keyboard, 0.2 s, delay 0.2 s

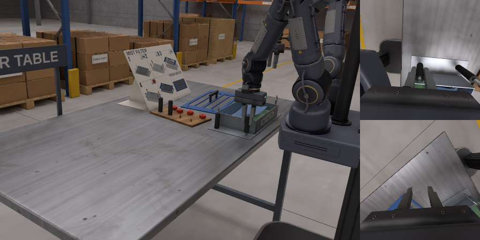R 512 299 1829, 0 100 0, 39 0 -92, 38. L 285 424 1245, 0 100 0, -85 0 53, 19. Base. Camera 491, 2 33 94, 100 -5 0

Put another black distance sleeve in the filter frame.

L> f5 x10
